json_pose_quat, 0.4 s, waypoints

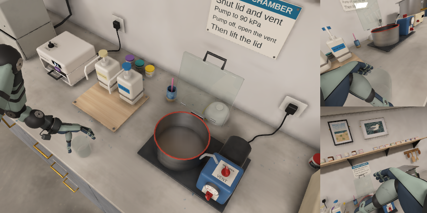R 404 -47 509, -1 96 -29, 96 9 26, 81, tips 13 -10 103, 18 89 104, 3 90 105, -11 90 102. L 292 400 62, 26 -47 -84, -87 -49 0, 81, tips 13 13 102, 18 -92 103, 3 -90 104, -11 -92 101. Camera 521 -122 936, 10 61 -79, 99 -15 2
{"right": {"position": [0.404, -0.047, 0.509], "rotation": [0.364, -0.480, -0.643, -0.473], "gripper": 0.081, "thumb": [0.013, -0.010, 0.103], "index": [0.018, 0.089, 0.104], "middle": [0.003, 0.090, 0.105], "ring": [-0.011, 0.090, 0.102]}, "left": {"position": [0.292, 0.400, 0.062], "rotation": [0.143, 0.828, -0.484, 0.242], "gripper": 0.081, "thumb": [0.013, 0.013, 0.102], "index": [0.018, -0.092, 0.103], "middle": [0.003, -0.090, 0.104], "ring": [-0.011, -0.092, 0.101]}}

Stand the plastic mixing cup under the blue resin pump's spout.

{"right": {"position": [0.404, -0.048, 0.509], "rotation": [0.364, -0.479, -0.643, -0.474]}, "left": {"position": [0.292, 0.401, 0.062], "rotation": [0.141, 0.831, -0.479, 0.244], "gripper": 0.065, "thumb": [0.013, 0.001, 0.104], "index": [0.018, -0.077, 0.105], "middle": [0.003, -0.072, 0.105], "ring": [-0.010, -0.075, 0.102]}}
